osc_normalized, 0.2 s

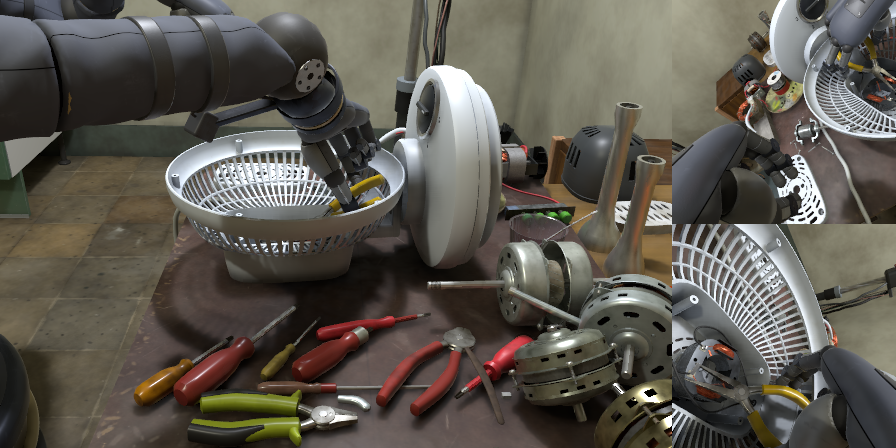R 706 25 87, 44 0 -90, -3 100 -1, 66, tips 15 4 125, 24 81 126, 6 89 126, -10 40 66, -21 39 59. L 518 220 172, 0 0 -100, -100 0 0, 12, tips 15 -33 124, 24 -61 126, 7 -60 125, -10 -40 66, -22 -39 60. Camera 666 -646 396, 3 89 -45, 100 -2 2

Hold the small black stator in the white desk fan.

[0.000, 0.000, 0.000, 0.000, 0.000, 0.000, -0.25, 0.000, 0.018, 0.000, 0.000, -0.008, 0.000, 0.000, -0.006, 0.000, 0.000, -0.002, -0.015, -0.001, 0.000, -0.019, 0.000, 0.000, 0.000, 0.000, 0.000, 0.000, 0.76, 0.000, 0.000, 0.000, 0.000, 0.000, 0.000, 0.000, 0.000, 0.000, 0.000, 0.000, 0.000, 0.000, 0.000, 0.000]
